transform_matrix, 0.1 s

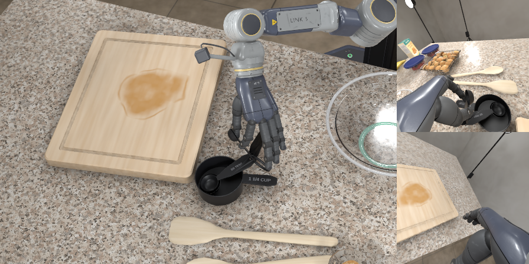R 592 2 256, 0 0 -100, 100 0 0, 96, tips 15 -12 123, 21 106 124, 4 106 125, -13 107 122, -28 104 102. L 637 537 142, 32 7 -95, 8 -100 -4, 53, tips 20 -33 125, 21 -61 126, 4 -139 114, -16 -134 108, -36 -120 90. Camera 905 1315 1264, -14 -59 -80, -93 36 -11
right matrix: 0.000 1.000 -0.003 0.592 1.000 0.000 -0.001 0.002 -0.001 -0.003 -1.000 0.256; gripper: 0.096; thumb: 0.015 -0.012 0.123; index: 0.021 0.106 0.124; middle: 0.004 0.106 0.125; ring: -0.013 0.107 0.122; little: -0.028 0.104 0.102
left matrix: 0.945 0.080 0.317 0.637 0.061 -0.996 0.067 0.537 0.321 -0.044 -0.946 0.142; gripper: 0.053; thumb: 0.020 -0.033 0.125; index: 0.021 -0.061 0.126; middle: 0.004 -0.139 0.114; ring: -0.016 -0.134 0.108; little: -0.036 -0.120 0.090

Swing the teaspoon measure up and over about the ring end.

right matrix: 0.000 1.000 -0.002 0.592 1.000 0.000 -0.001 0.002 -0.001 -0.002 -1.000 0.256
left matrix: 0.888 0.086 0.452 0.624 0.061 -0.996 0.071 0.536 0.456 -0.035 -0.889 0.144; gripper: 0.038; thumb: 0.020 -0.036 0.124; index: 0.020 -0.057 0.125
